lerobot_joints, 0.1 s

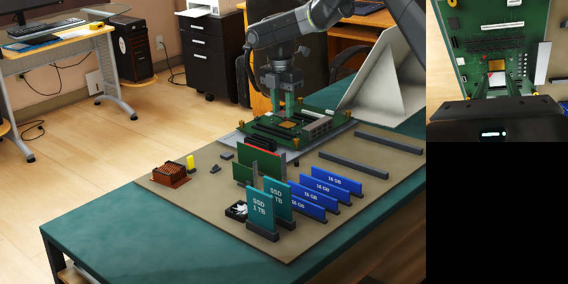R joints 2 56 55 0 69 89, 707 -84 76, 0 1 -100, -100 1 0, 37. Torso joints 475. Base. Camera -230 970 670, 69 -58 -43, -68 -73 -10
{"j1.pos": 1.8, "j2.pos": 56.1, "j3.pos": 54.8, "j4.pos": 0.4, "j5.pos": 69.0, "j6.pos": 88.7, "grip.pos": 34, "t1.pos": 474.8, "forward.pos": 0.0, "left.pos": 0.0, "turn_left.pos": 0.0}

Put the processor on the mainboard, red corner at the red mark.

{"j1.pos": 3.1, "j2.pos": 57.4, "j3.pos": 55.1, "j4.pos": 0.1, "j5.pos": 67.4, "j6.pos": 87.5, "grip.pos": 0, "t1.pos": 474.8, "forward.pos": 0.0, "left.pos": 0.0, "turn_left.pos": 0.0}
